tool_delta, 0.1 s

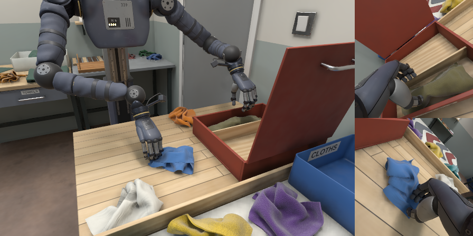R -81 486 652, -1 100 1, 54 2 -84, 21, tips 15 29 124, 21 65 125, 4 64 125, -12 67 121, -27 67 109. L 267 377 844, 0 100 0, -48 0 88, 50, tips 15 -14 124, 21 -79 125, 4 -79 125, -13 -79 122, -27 -82 110. Base. Camera 1304, 0 46 89, 100 -1 0

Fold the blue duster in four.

R500501505502500500492t500504500i500495500m500495500r500496500l500495500 L500499500500500500501t500500500i500500500m500500500r500500500l500500500 B500500500
